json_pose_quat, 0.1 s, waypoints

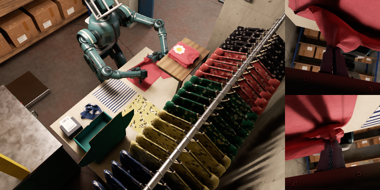R 350 -65 48, -83 -1 -56, 0 -100 1, 4. L 387 174 83, -83 1 -56, 0 -100 -1, 4. Base. Camera 1178 -892 1501, -33 42 -84, 76 65 3
{"right": {"position": [0.350, -0.065, 0.048], "rotation": [0.004, 0.884, -0.001, -0.468], "gripper": 0.004}, "left": {"position": [0.387, 0.174, 0.083], "rotation": [0.004, -0.882, 0.000, 0.471], "gripper": 0.004}, "base": [0.000, 0.000, 0.000]}

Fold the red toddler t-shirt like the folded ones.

{"right": {"position": [0.361, -0.066, 0.046], "rotation": [-0.001, 0.884, -0.002, -0.468], "gripper": 0.030}, "left": {"position": [0.397, 0.174, 0.078], "rotation": [0.005, -0.882, 0.000, 0.470], "gripper": 0.030}}
